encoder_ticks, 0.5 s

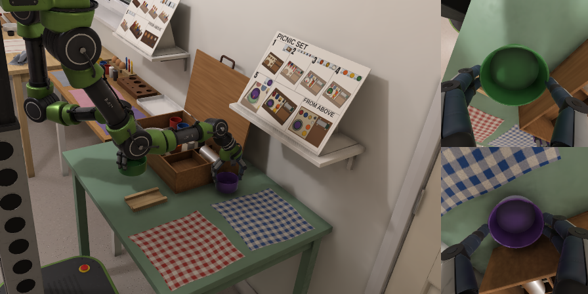R joints -6 21 68 -21 -54 -147, 659 -195 58, 0 0 -100, -94 34 0, 84, tips 0 -49 145, 12 52 146, -12 52 147. L joints -54 -8 114 -41 -101 -102, 331 -5 122, 0 0 -100, 83 56 0, 104, tips 0 61 146, 12 -60 147, -12 -61 147. Torso joints 678. Base. Camera -219 -1369 1027, 50 71 -49, 84 -53 9
1983,2290,2823,1814,1435,371,84,0,-49,145,12,52,146,-12,52,147,1429,1960,3350,1581,894,888,104,0,61,146,12,-60,147,-12,-61,147,678,0,0,2048

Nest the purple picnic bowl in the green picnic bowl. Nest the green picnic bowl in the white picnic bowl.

1980,2228,3000,1837,1321,328,69,0,-35,144,12,39,146,-12,40,147,1587,1969,3441,1595,895,726,89,0,48,148,12,-50,148,-12,-50,148,678,0,0,2048
